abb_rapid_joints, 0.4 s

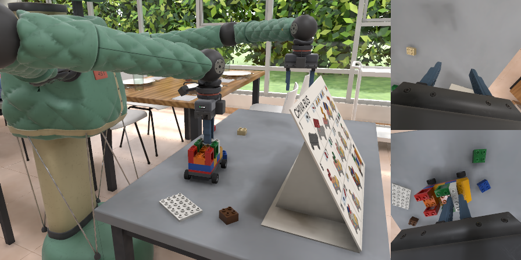R joints 112 57 -115 121 -84 79 63, 653 -274 842, 0 -1 -100, 3 100 -1, 14. L joints 98 30 -92 82 -84 92 -40, 896 102 927, 1 0 -100, 100 -4 1, 67. Torso joints 496. Base. Camera 874 -1083 1154, -29 90 -32, 95 30 -2
T_ROB_R: MoveAbsJ [112.1,57.3,-115.4,121.2,-83.8,78.9,62.6], vmax, fine, tool0;
T_ROB_R: g_MoveTo 14.3;
T_ROB_L: MoveAbsJ [97.9,29.5,-91.8,82.1,-84.0,92.5,-39.6], vmax, fine, tool0;
T_ROB_L: g_MoveTo 67.4;
Set_torso [495.6];
Set_base [0.0,0.0,0.0];

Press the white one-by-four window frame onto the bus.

T_ROB_R: MoveAbsJ [111.9,57.3,-115.6,121.3,-84.1,78.9,62.7], vmax, fine, tool0;
T_ROB_R: g_MoveTo 7.3;
T_ROB_L: MoveAbsJ [98.0,29.5,-91.8,82.0,-83.9,92.5,-39.6], vmax, fine, tool0;
Set_torso [494.5];
